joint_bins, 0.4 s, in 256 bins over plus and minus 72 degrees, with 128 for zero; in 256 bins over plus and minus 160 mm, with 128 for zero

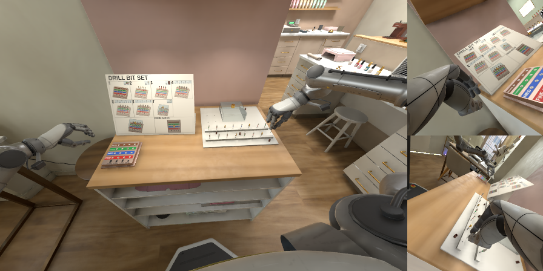R joints 54 94 -59 97 138 -65 -75, 531 -464 82, 1 7 -100, 18 98 7, 0, tips 17 40 134, 18 56 136, 7 47 74, -11 44 65. L joints 13 56 -3 108 81 -40 -20, 669 380 76, 47 -33 -82, -67 47 -57, 15, tips 16 -35 134, 24 -66 136, 6 -66 135, -11 -67 131. Torso joints 637. Base. Head -14 45. Camera 133 -20 519, 68 -17 -71, -24 -97 0

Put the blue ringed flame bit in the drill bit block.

134 126 129 151 114 146 161 0 128 128 128 128 128 128 128 128 128 128 128 128 128 128 128 128 128 128 128 35 128 128 128 128 128 128 128 128 128 128 128 128 128 128 128 128 128 128
